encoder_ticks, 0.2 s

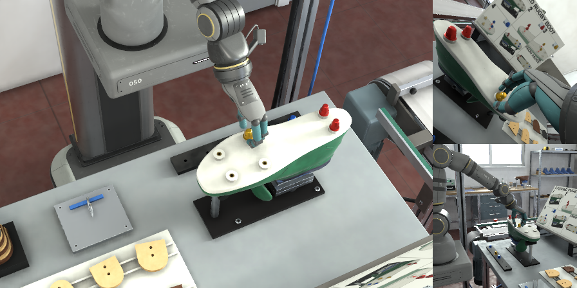R joints 11 -2 19 126 -11 20 16, 463 62 196, -1 0 -100, 100 3 -1, 24, tips 13 21 104, 20 57 105, 6 58 105. Torso joints 570. Base. Camera 1104 -370 1223, -51 29 -81, 44 90 5
2169,2030,2266,3481,1922,2270,2233,24,13,21,104,20,57,105,6,58,105,570,0,0,2048

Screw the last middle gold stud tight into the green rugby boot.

2169,2046,2205,3465,2317,2293,1663,24,12,21,105,20,57,105,6,58,105,570,0,0,2048
